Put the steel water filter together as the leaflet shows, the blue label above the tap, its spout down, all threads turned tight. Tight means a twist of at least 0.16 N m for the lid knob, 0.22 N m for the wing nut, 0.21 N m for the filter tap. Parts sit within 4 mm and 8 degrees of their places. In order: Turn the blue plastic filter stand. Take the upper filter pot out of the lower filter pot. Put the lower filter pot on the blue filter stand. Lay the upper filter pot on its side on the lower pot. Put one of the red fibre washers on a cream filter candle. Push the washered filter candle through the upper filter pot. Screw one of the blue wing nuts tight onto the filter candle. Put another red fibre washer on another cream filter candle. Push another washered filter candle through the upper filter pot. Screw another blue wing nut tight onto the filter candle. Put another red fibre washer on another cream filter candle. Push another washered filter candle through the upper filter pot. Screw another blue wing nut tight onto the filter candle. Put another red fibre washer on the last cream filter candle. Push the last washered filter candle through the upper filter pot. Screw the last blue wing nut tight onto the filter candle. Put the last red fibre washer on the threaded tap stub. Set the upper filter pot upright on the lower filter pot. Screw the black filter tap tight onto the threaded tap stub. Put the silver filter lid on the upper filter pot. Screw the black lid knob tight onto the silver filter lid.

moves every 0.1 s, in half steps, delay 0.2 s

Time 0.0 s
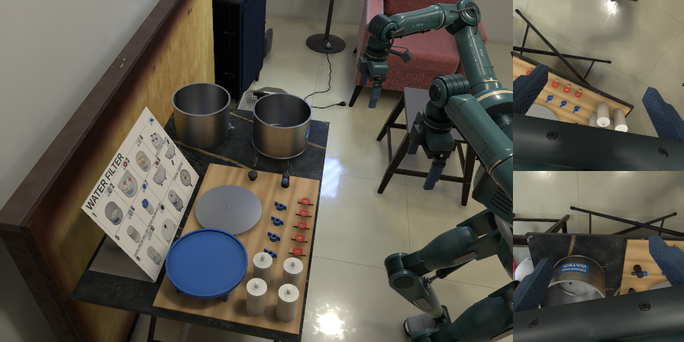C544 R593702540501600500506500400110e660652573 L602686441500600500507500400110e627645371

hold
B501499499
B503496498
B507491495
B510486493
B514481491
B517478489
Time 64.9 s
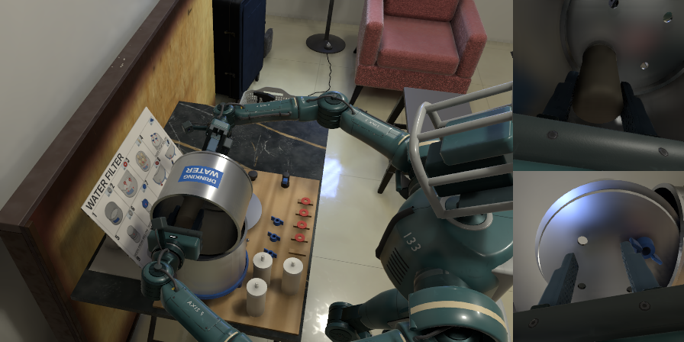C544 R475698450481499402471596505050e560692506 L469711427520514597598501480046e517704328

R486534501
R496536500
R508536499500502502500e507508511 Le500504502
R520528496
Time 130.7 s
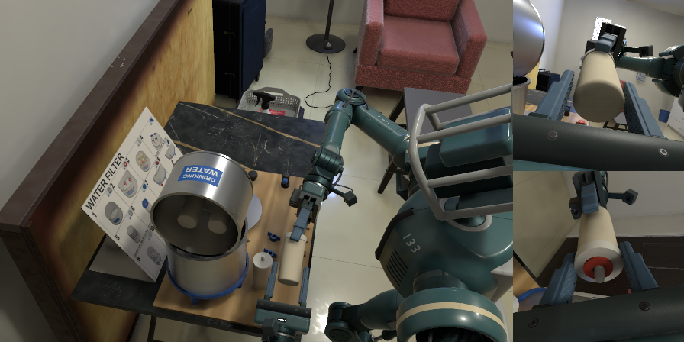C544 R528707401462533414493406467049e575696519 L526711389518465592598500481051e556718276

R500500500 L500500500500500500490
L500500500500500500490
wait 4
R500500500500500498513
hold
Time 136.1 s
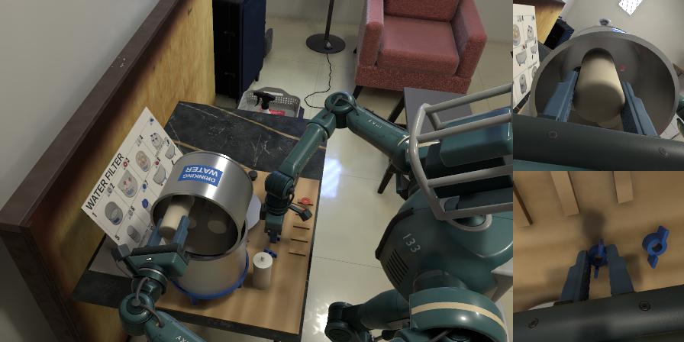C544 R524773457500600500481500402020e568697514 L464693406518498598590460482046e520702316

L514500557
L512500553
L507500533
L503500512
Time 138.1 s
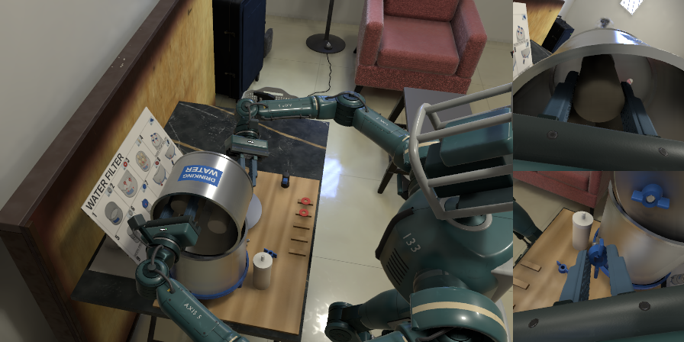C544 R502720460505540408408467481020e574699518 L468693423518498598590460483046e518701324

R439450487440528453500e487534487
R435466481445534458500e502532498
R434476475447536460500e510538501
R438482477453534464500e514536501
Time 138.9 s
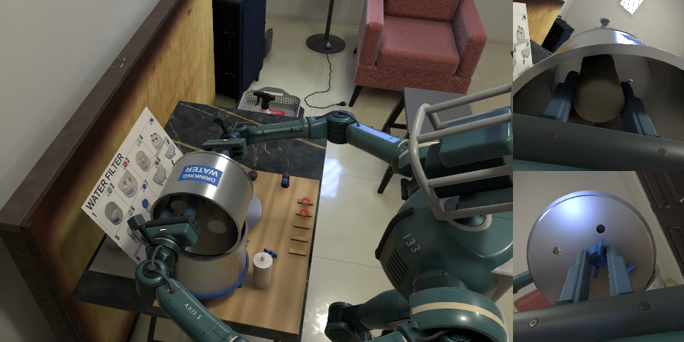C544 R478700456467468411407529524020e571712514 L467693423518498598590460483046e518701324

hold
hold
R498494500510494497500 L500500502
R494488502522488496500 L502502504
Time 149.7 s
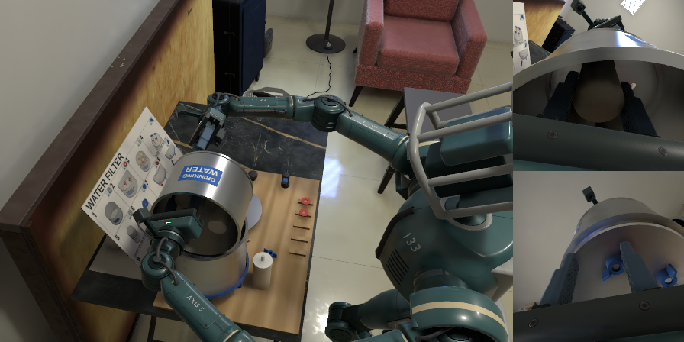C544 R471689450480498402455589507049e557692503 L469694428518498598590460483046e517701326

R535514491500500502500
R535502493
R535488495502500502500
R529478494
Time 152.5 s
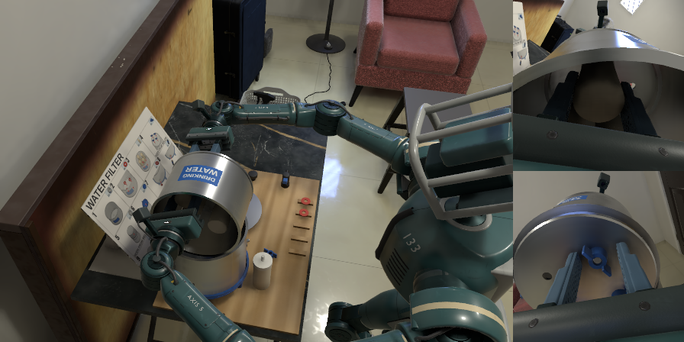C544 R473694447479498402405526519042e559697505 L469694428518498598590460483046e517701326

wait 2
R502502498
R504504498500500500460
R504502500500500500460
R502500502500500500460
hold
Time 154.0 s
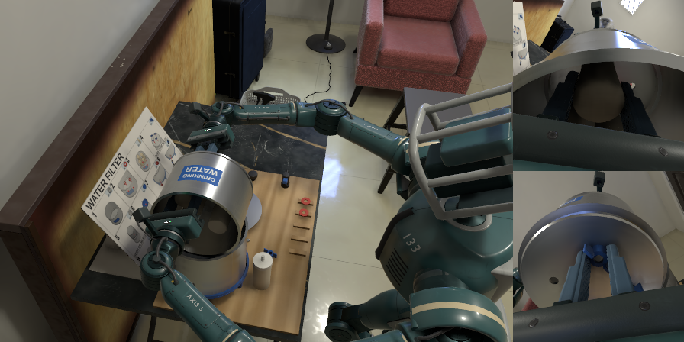C544 R473694447480498402414549517021e559697506 L469694428518498598590460483046e517701326

R502500500481498416500
R502500500483498416500
R502500500483496416500
R502498498481496416500
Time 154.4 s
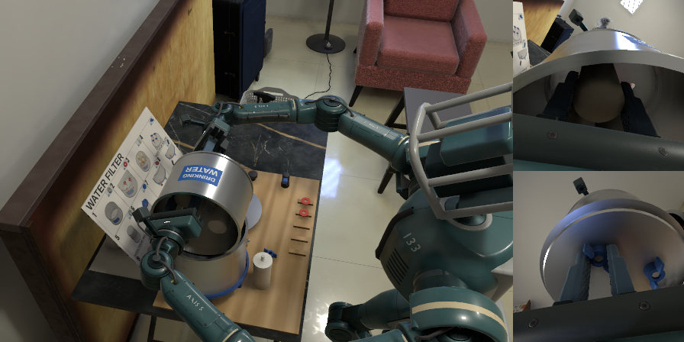C544 R473694447480497402459591506021e559694506 L469694428518498598590460483046e517701327

R500498498481498414500
R500498498481498414500e500482498
R500498498480498418500
R500498498488498447500
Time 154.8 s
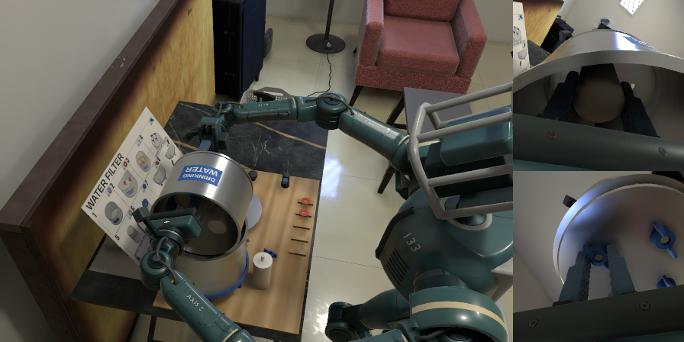C544 R473694448480498402518598494021e559691506 L469694428518498598590460483046e517701327

R500498498494500477500
hold
hold
R500498498498500496521 L500502500500500502510
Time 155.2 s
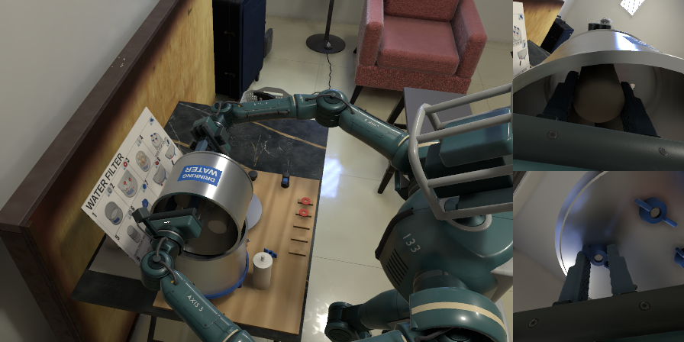C544 R473694448480498402552584488021e559689505 L469694428518498598590459483046e517702326

L500502500500500502506
hold
hold
hold
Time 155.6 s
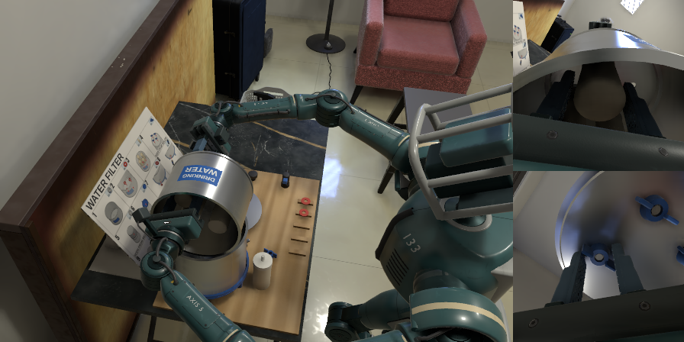C544 R473694447480498402553584487036e559689505 L469694428518498598590459483052e517702327

hold
R502502506 L500498494
R508502531502500502500 L494498473
R518508556505500508500 L488498449
R534522557521502534500 L482498422e509496457
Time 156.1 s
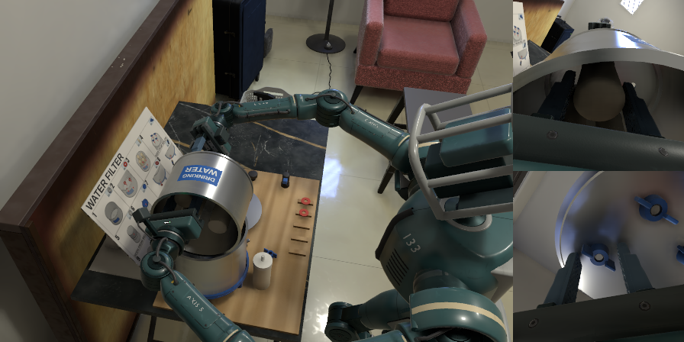C544 R473694448480498402554583487042e559689505 L469694427518498598590460483052e517702326

R547540540541502559500e553484544 L483500408e514494451
R552548524552498572500 L496504401504500502500e519502437
R553552518556492577500 L517512409508500505503
R553554516556486577500 L548522428511498509500
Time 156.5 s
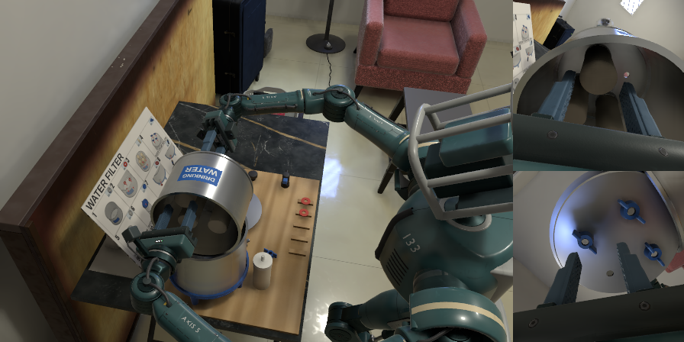C544 R480699458478508403533595500042e567688512 L466694413518498598590460483052e519701318

R555552516558482575500 L572528448515498513500
R555552516558476573500 L586534459517498515500
R555550516559472571500 L587534461517498513500
R553552518559466567500 L587536461517498513500
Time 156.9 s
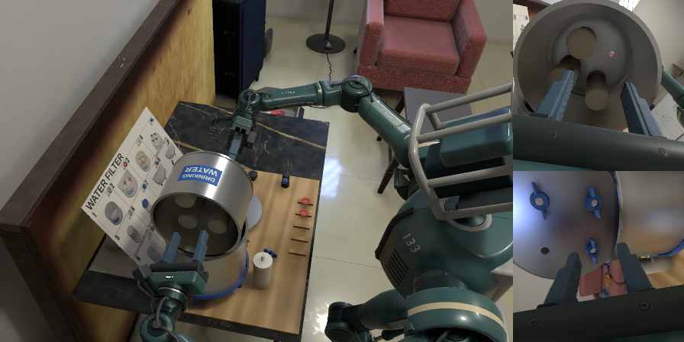C544 R491710462475533409476589539042e580687521 L475698397517492598593467481055e528707300

R553550518559462563500e549494518 L587534461517498515504e563522439
R555550518561456561500e547492514 L587534461517498515500
R555550518562452557500 L585534461517498513505
R555552520560448553500 L587536461517498513500
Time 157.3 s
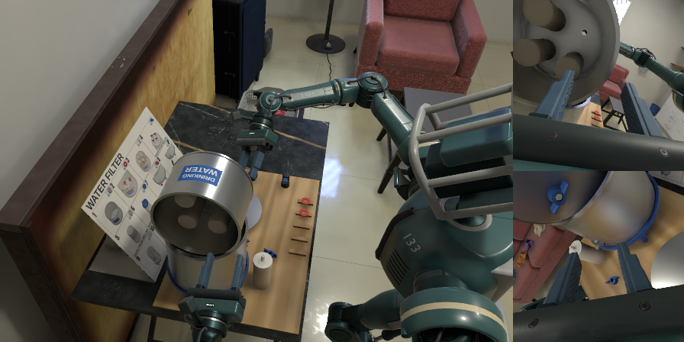C544 R502721466472556422429543556042e591687526 L494705389516481597596480480056e541714286

R555548520558444547500 L587534461517498513500
R557548521561438541500 L587534461517500513500
R557548521561436537500 L581532462517500513500e547480470
R555548520560434533500 L550520476511500509500e528484482
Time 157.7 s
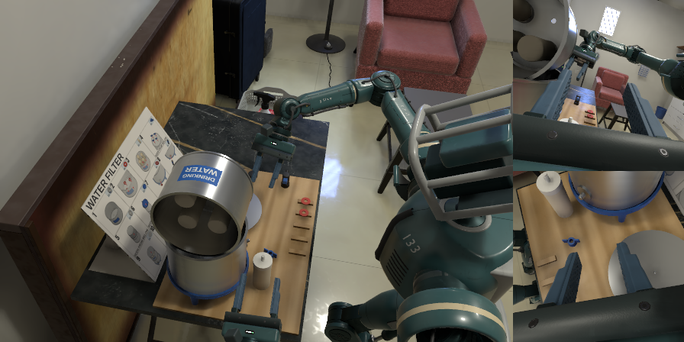C544 R514731470471575440405488530042e601687528 L513712381516472595598492481061e556716276

R554548522558430529500 L517508491504500504500
R554548522558428523500
R556548523557426519500
R557546521557424513500
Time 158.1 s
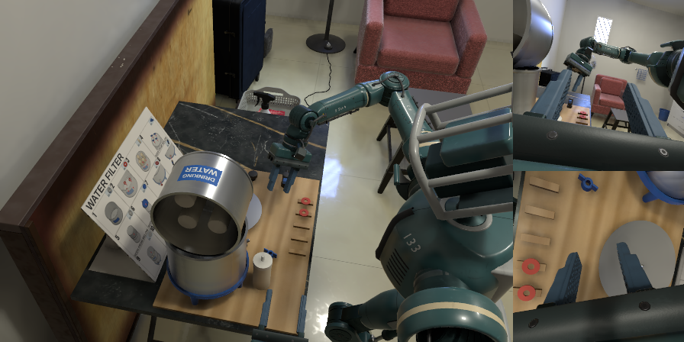C544 R526741474474589463412462471042e607689530 L524717376517465592598500481061e562713272

R554546522556422506500
R554544522554422500500e504500500
R553540520550426498500
R533524513532454497500
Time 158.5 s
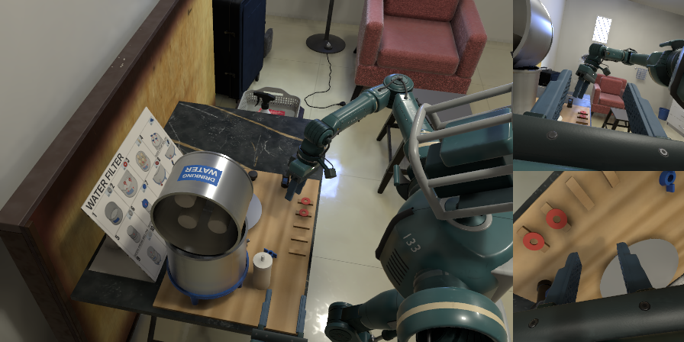C544 R538751479477597488449478417042e611691530 L524717376518465592598500481061e562714272

R514510505512482497500 L500500500
hold
hold
R504528496
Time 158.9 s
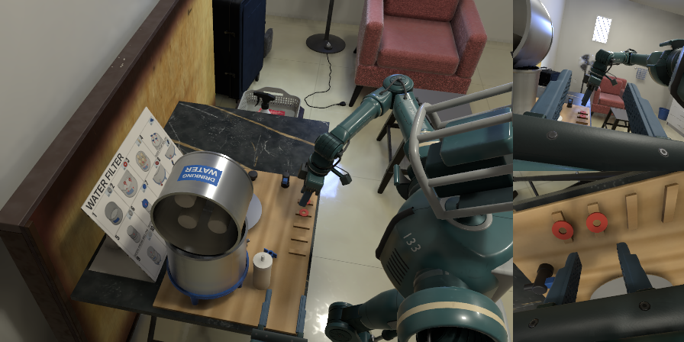C544 R545757482479598504482500402042e611691530 L524717376518466592598500481061e562713272

R509556493500504500500
R509560493
R506546496
R502536500
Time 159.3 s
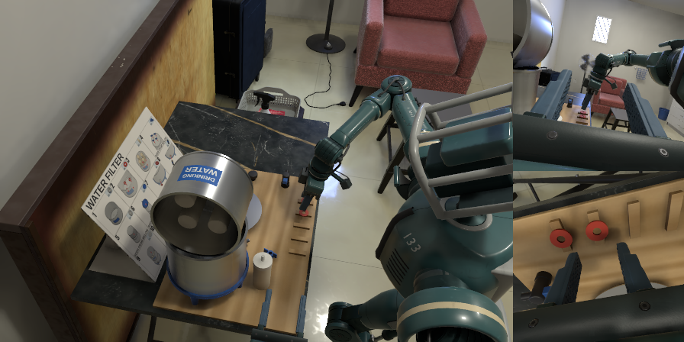C544 R546763482480598504481500402042e610692530 L524716376518466592598500481061e562713272

R500530500
R500516500
hold
R500500500
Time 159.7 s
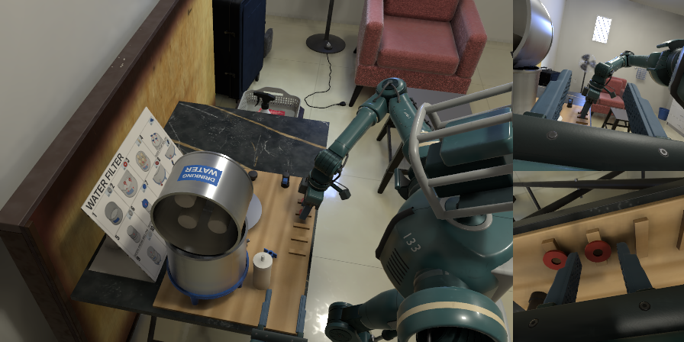C544 R547771481480598504480500402042e608694530 L524716376518466592598500481061e562713272

R500500500498500500460
R500500500498500500460
R500500500500500500463
hold
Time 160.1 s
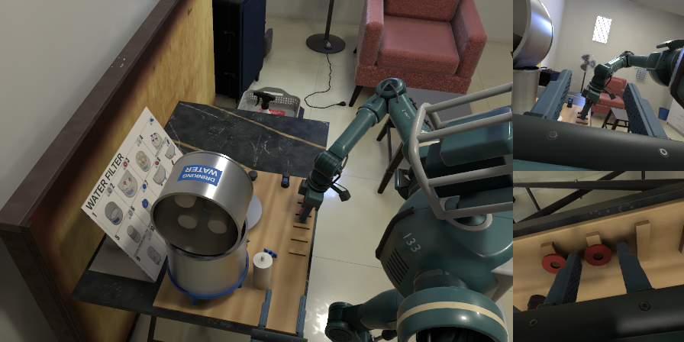C544 R547772481480598504480500402037e608694530 L524716376518466592598500481061e562713272

hold
hold
R495458490
R490420477e492472499
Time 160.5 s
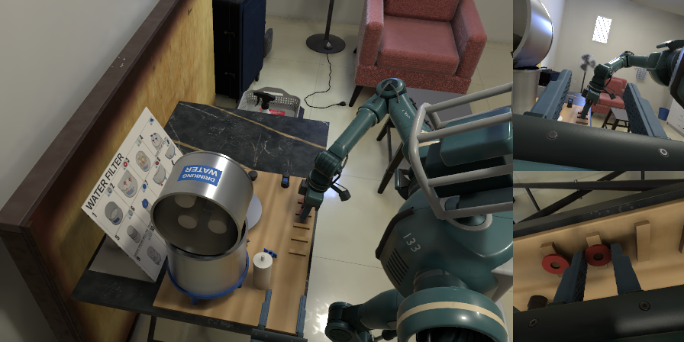C544 R547772481480598504480500402029e608694530 L524716376518466592598500481061e562713272

R480418452e452464492
R469438429e415458483
R462448417e396454472
R461448415
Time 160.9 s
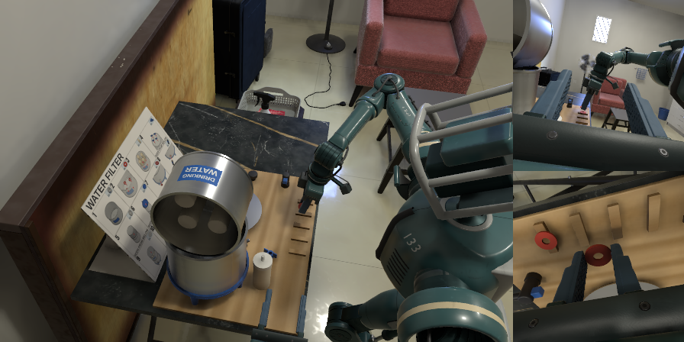C544 R544758474479598504480500402029e604690529 L524716376518466592598500481061e562713272

R463450415
R463450413
R463452413
R461454415e425460438
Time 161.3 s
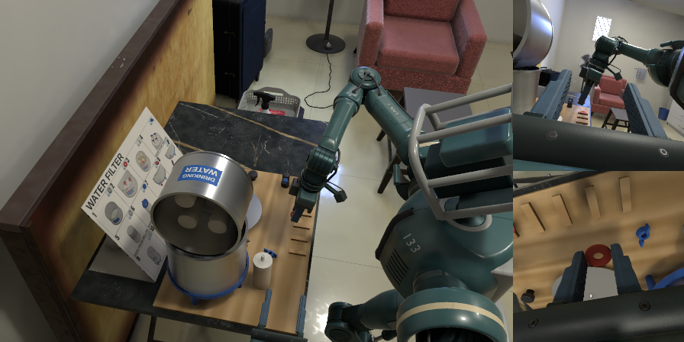C544 R536747456480598504480500402029e582680521 L524716376518466592598500481061e562714272

R456464418e431464432
R454474420
R450488422
R448500428
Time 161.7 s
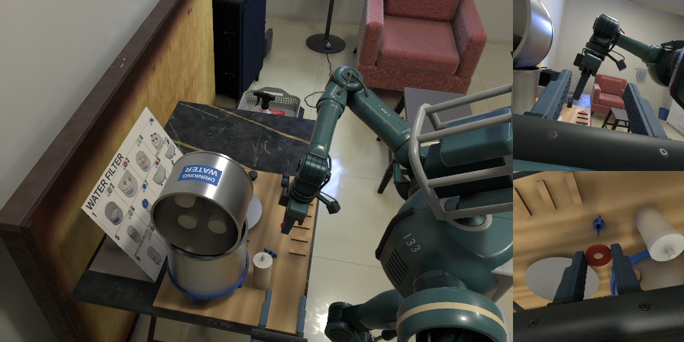C544 R527738438480598504480500402029e566672507 L524716376518466592598500481061e562714272

R447508432
R449508436
R467506459
R487502485
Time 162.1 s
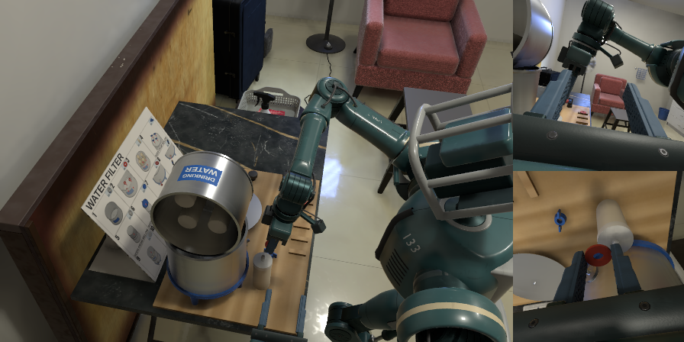C544 R517738422480598504480500402029e553672492 L524716376518466592598500481061e562714272

hold
hold
hold
hold
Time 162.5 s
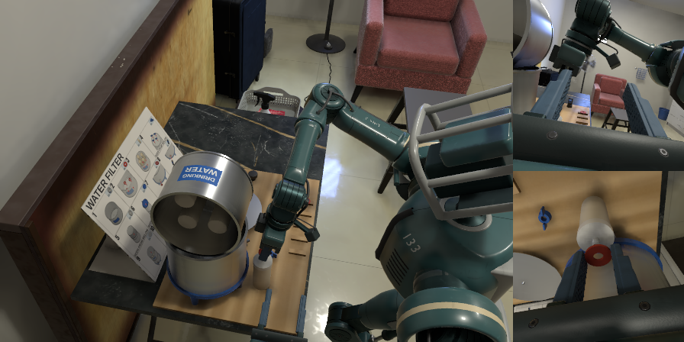C544 R514739418480598504480500402029e550672486 L524716376518466592598500481061e562714272

R500500504
hold
hold
hold
R498514502
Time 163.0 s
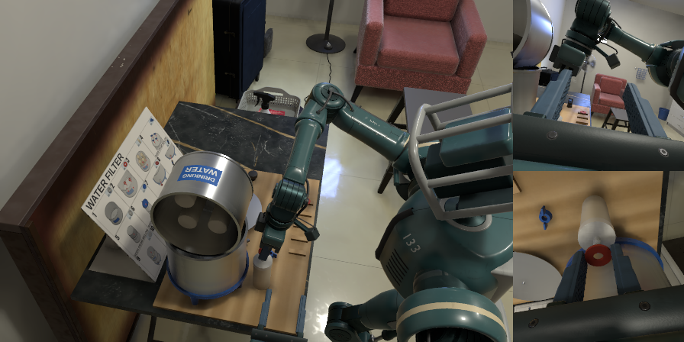C544 R514739419480598504480500402029e550672486 L524716376518466592598500481061e562714272

R498528504
R498530502
R500522500
R500518500e498502498
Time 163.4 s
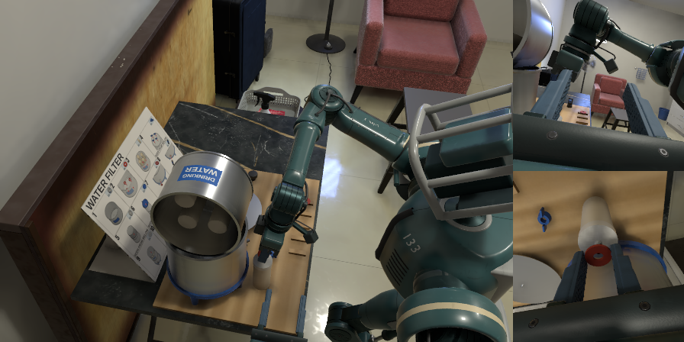C544 R514742419480598504480500402029e550674487 L524716376518466592598500481061e562714272

R500518500
hold
R500504500500500500533
hold
